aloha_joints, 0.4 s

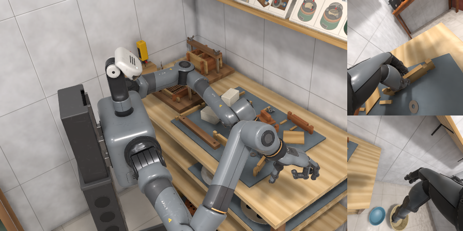R joints 8 74 32 123 72 -103 34, 463 -444 285, 1 -1 -100, 98 -20 1, 96, tips 17 -13 122, 29 106 123, 6 107 125, -13 40 67. L joints 77 38 -79 104 60 -51 38, 550 -112 46, 1 0 -100, -60 80 -1, 7, tips 16 -36 123, 25 -59 125, 6 -59 124, -13 -41 64. Torso joints 543. Base. Camera -14 -1152 1163, 16 78 -60, 95 -29 -12
[1.343, 0.660, -1.377, 1.823, 1.044, -0.883, 0.659, 0.07, 0.016, -0.036, 0.123, 0.025, -0.059, 0.125, 0.006, -0.059, 0.124, -0.013, -0.041, 0.064, 0.140, 1.295, 0.563, 2.151, 1.251, -1.795, 0.589, 1.00, 0.017, -0.013, 0.122, 0.029, 0.106, 0.123, 0.006, 0.107, 0.125, -0.013, 0.040, 0.067, 0.543, 0.000, 0.000, 0.000]

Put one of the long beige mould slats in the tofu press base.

[1.379, 0.676, -1.355, 1.837, 1.092, -0.908, 0.650, 0.00, 0.019, -0.056, 0.116, 0.024, -0.047, 0.121, 0.006, -0.052, 0.121, -0.013, -0.041, 0.060, 0.140, 1.295, 0.563, 2.151, 1.251, -1.795, 0.589, 1.00, 0.017, -0.013, 0.122, 0.029, 0.106, 0.124, 0.006, 0.107, 0.125, -0.013, 0.040, 0.067, 0.542, 0.000, 0.000, 0.000]
